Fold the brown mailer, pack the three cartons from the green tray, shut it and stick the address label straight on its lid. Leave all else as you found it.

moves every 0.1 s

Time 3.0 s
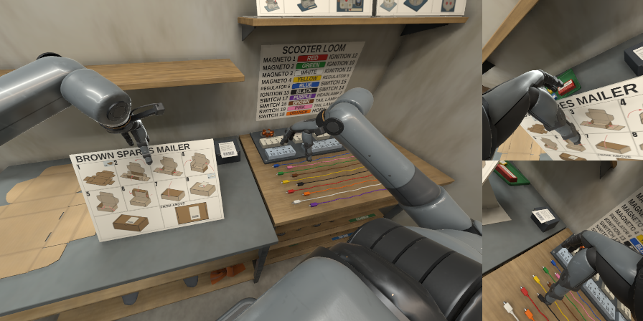C542 R550591364501600500448500585096t517487622i529606624m506607625r482607621e608585279 L425577347500600500552500415096t517513622i529394623m506393625r482393621e389541252 E468543

hold
E510502
E536506
E568511
E595516
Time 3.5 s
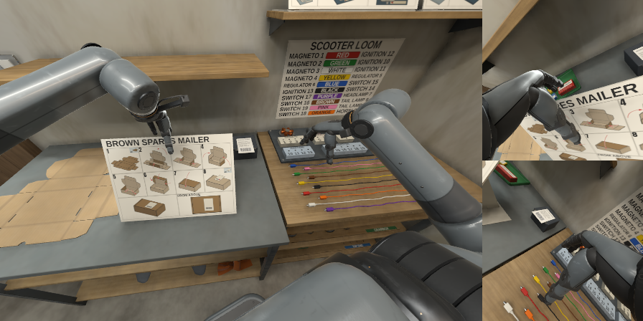C544 R572590354501600500463500593096t517487622i529606624m506607625r482607621e615584260 L446576358500600500537500407096t517513622i529394623m506393625r482393621e394540271 E478544

E604517
E591515
E561510
hold
hold
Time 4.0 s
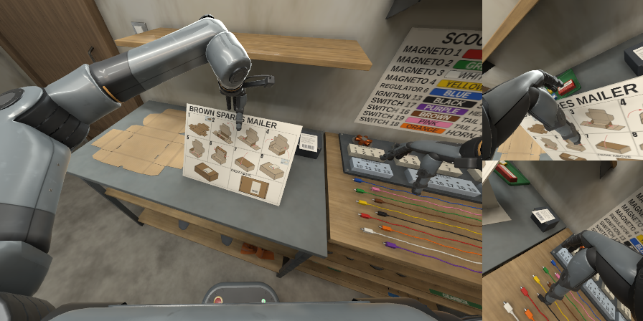C548 R613589319500600500501500600096t517487622i529606624m506607625r482607621e618583215 L498575369500600500500500400096t517513622i529394623m506393625r482393621e417539307 E500548

hold
hold
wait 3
R500495500e500496500 L500495500e500496500
R500487500e500488500 L500487500e500488500
R500480500e500480500 L500480500e500480500
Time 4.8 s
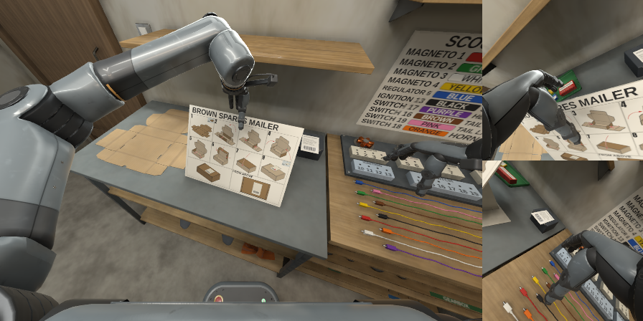C548 R614589318500600500501500600096t517487622i529606624m506607625r482607621e618584214 L499575369500600500499500400096t517513622i529394623m506393625r482393621e418540308 E500548

R500476499e500477500 L500476499e500477500
R500476499e500477500 L500476499e500477500
R500479500e500478499 L500479500e500478500
R499486500e499484499 L500486500e500484500
Re499493499
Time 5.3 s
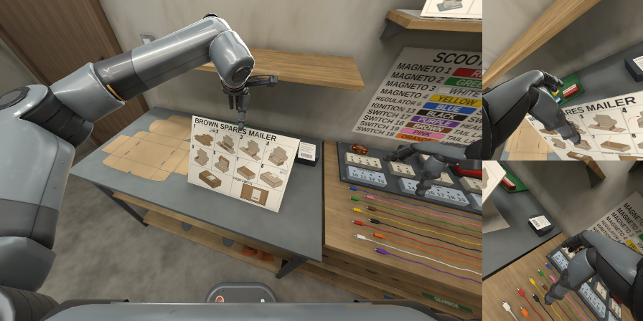C548 R614589318500600500501500600096t517487622i529606623m506607625r482607621e618583214 L499575369500600500499500400096t517513622i529394623m506393625r482393621e418540308 E500548

hold
hold
hold
hold
B499500501
B496500508
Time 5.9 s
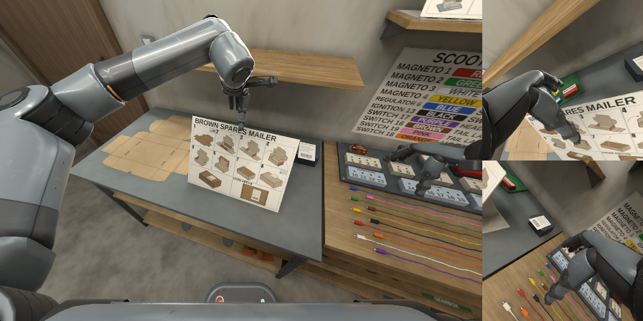C548 R614589318500600500501500600096t517487622i529606624m506607625r482607621e618583214 L499575369500600500499500400096t517513622i529394623m506393625r482393621e418539308 E500548

B490500519
L498499499 B483499532
R498498499 B476499543
B471499552
B466498559
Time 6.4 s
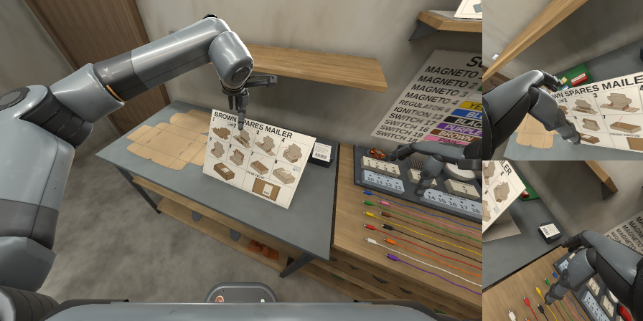C548 R613589318500600499501501600096t517487622i529606623m506607625r482607621e618583214 L498575369500600500499500400096t517513622i529394623m506393625r482393621e418539307 E500548

R500500499 L500499499 B462498567
B459497572
L499499498 B457497576
B456497579
R500500500 B455497578
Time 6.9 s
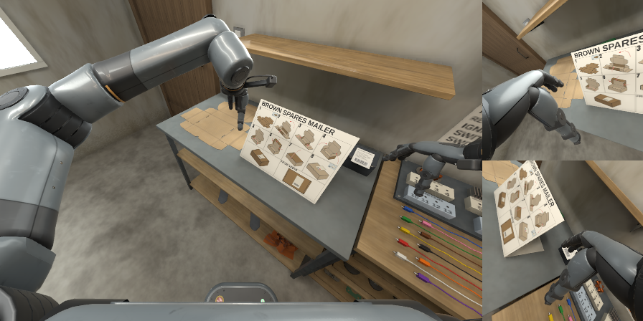C548 R613589318500600499501501600096t517487622i529606623m506607625r482607621e618583214 L498575369500600500499500400096t517513622i529394623m506393625r482393621e417539307 E500548

B456497577
L501500500 B458497574
B461497570
B464497563
L501500501 B468498553
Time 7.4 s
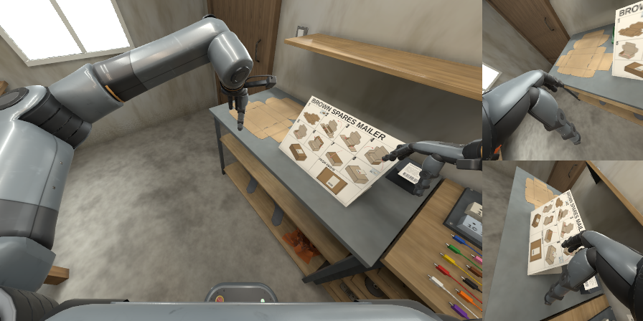C548 R613589318501600500501500600096t517487622i529606623m506607625r482607621e618583215 L498575369500600500499500400096t517513622i529394623m506393625r482393621e417539308 E500548

R501500500 B474498543
B480499533
R502501500 L502501501 B486499524
L502501502 B492499512
R501501501 B499499505
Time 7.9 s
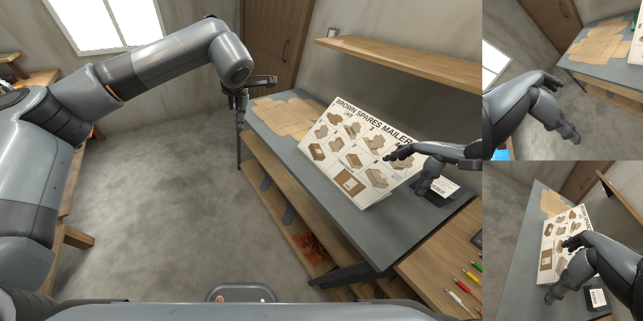C548 R614589318501600500501500600096t517487622i529606623m506607625r482607621e618583215 L498575369500600501499501400096t517513622i529394623m506393625r482393621e418539308 E500548

B506499503
B512499507
B517499512
B522500518
L499501501 B528500522
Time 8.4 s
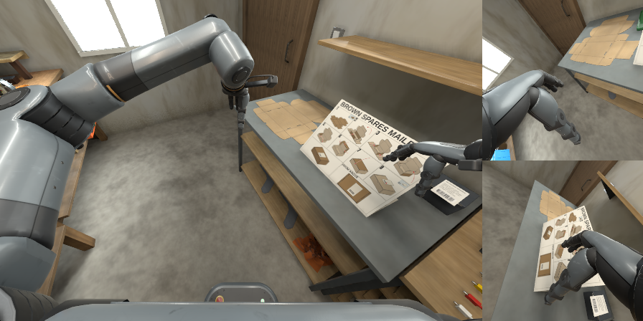C548 R614589318500600500501500600096t517487622i529606623m506607625r482607621e617583215 L499575369500600500499500400096t517513622i529394623m506393625r482393621e417539308 E500548

B534500524
B539501525
L500501502 B543501529
R499500502 B548501531
B553502532
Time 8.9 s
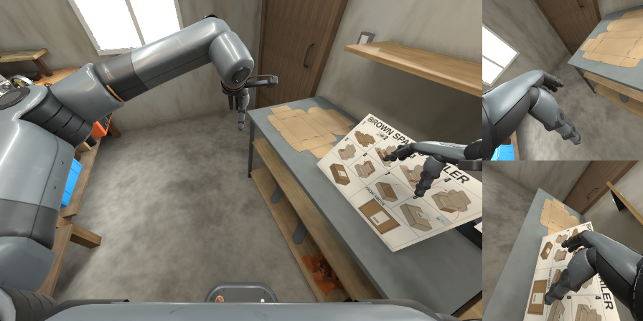C548 R614589318500600500501500600096t517487622i529606623m506607625r482607621e617583215 L498575369500600500499500400096t517513622i529394623m506393625r482393621e417539308 E500548

B557502535
B560503536
B563503536
B566503538
B569503538
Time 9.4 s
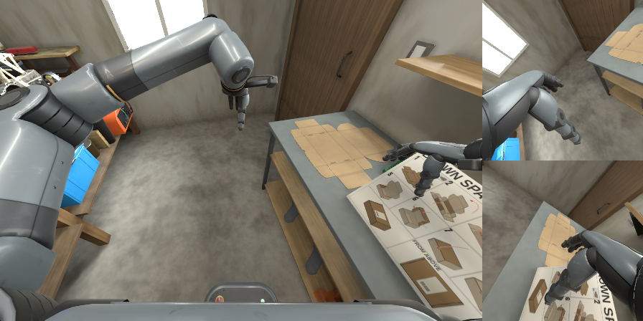C548 R613589318500600500501500600096t517487622i529606623m506607625r482607621e618583215 L498575369500600500499500400096t517513622i529394623m506393625r482393621e417539308 E500548

B571504539
B573504540
L498501501 B574504538
B575503537
B574503537
